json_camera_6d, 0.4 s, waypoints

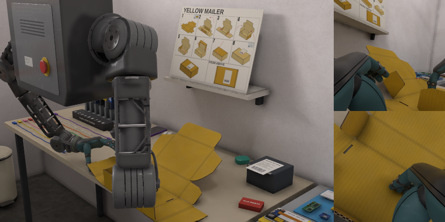R -105 257 1384, -32 93 16, 73 14 67, 96, tips 16 -9 123, 21 103 125, 4 107 125, -13 108 121. L -237 182 1589, 54 66 -51, -80 59 -8, 96, tips 15 16 121, 21 -105 124, 4 -106 125, -13 -106 122. Base. Camera 1440, -1 -96 -29
{"right": {"position": [-0.105, 0.257, 1.384], "rotation": [-0.606, -0.328, 0.725, 0.728, 0.138, 0.671], "gripper": 0.096, "thumb": [0.016, -0.009, 0.123], "index": [0.021, 0.103, 0.125], "middle": [0.004, 0.107, 0.125], "ring": [-0.013, 0.108, 0.121]}, "left": {"position": [-0.237, 0.182, 1.589], "rotation": [-0.254, -0.455, -0.854, -0.800, 0.594, -0.078], "gripper": 0.096, "thumb": [0.015, 0.016, 0.121], "index": [0.021, -0.105, 0.124], "middle": [0.004, -0.106, 0.125], "ring": [-0.013, -0.106, 0.122]}, "base": [0.000, 0.000, 0.000]}

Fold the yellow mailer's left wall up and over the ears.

{"right": {"position": [-0.107, 0.269, 1.384], "rotation": [-0.609, -0.331, 0.720, 0.708, 0.183, 0.682], "gripper": 0.096, "thumb": [0.015, -0.008, 0.123], "index": [0.021, 0.105, 0.124], "middle": [0.006, 0.122, 0.123], "ring": [-0.012, 0.108, 0.121]}, "left": {"position": [-0.204, 0.166, 1.594], "rotation": [-0.068, -0.676, -0.734, -0.879, 0.389, -0.276], "gripper": 0.096, "thumb": [0.014, 0.008, 0.123], "index": [0.021, -0.105, 0.124], "middle": [0.004, -0.106, 0.125], "ring": [-0.013, -0.107, 0.122]}, "base": [0.000, 0.000, 0.000]}
